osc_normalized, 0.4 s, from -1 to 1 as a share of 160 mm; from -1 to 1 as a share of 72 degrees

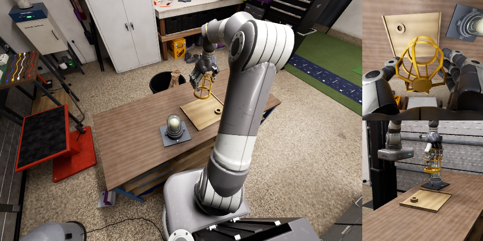R 635 -162 293, 1 -1 -100, -18 98 -1, 103, tips 0 -65 176, 30 53 178, 0 61 178, -30 54 178. Camera 11 138 839, 57 -14 -81, -25 -97 0

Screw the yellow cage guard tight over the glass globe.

[-0.289, 0.450, 0.087, -0.002, 0.000, 0.411, -0.16, 0.000, 0.000, 0.000, 0.000, 0.000, 0.000, 0.000, 0.000, 0.000, 0.000, 0.000, 0.000]
